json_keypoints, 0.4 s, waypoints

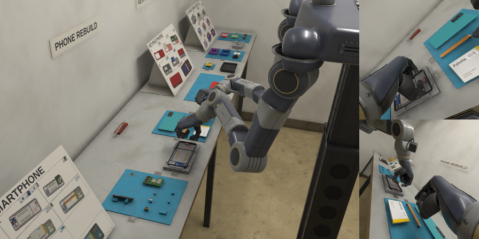R 411 -242 91, 33 63 -70, 33 62 71, 0, tips 21 44 80, 17 48 125, 6 43 74, -10 41 66, -22 39 60. L 429 -81 43, 2 3 -100, -100 3 -2, 8, tips 18 -30 106, 18 -63 108, 7 -44 74, -10 -40 66, -21 -39 60. Base. Camera 120 1131 849, 24 -84 -49, -96 -28 2
{"right": {"points": [371.3, -317.7, 175.5, 407.9, -248.2, 84.2, 414.6, -235.9, 98.5], "thumb": [21.1, 43.8, 80.4], "index": [17.2, 47.9, 124.6], "middle": [6.1, 43.4, 74.0], "ring": [-10.2, 40.5, 65.8], "little": [-22.4, 39.0, 59.5]}, "left": {"points": [426.2, -83.9, 163.0, 415.0, -80.4, 42.7, 443.0, -81.3, 43.4], "thumb": [17.6, -30.5, 106.4], "index": [17.7, -63.3, 107.5], "middle": [6.7, -43.7, 73.6], "ring": [-9.7, -39.9, 66.0], "little": [-21.4, -39.2, 59.7]}, "base": [0.0, 0.0, 0.000]}

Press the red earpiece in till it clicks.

{"right": {"points": [371.5, -317.8, 175.5, 408.1, -248.3, 84.2, 414.8, -235.9, 98.4], "thumb": [21.0, 43.9, 81.3], "index": [16.8, 48.0, 125.1], "ring": [-10.3, 39.8, 66.6]}, "left": {"points": [427.8, -75.8, 165.5, 410.7, -71.2, 45.1, 450.6, -74.4, 46.0], "thumb": [16.6, -21.5, 107.4], "index": [16.7, -72.8, 107.5], "middle": [6.7, -43.8, 73.7], "ring": [-9.7, -39.9, 65.9], "little": [-21.2, -39.2, 59.8]}, "base": [-0.1, 0.1, 0.000]}
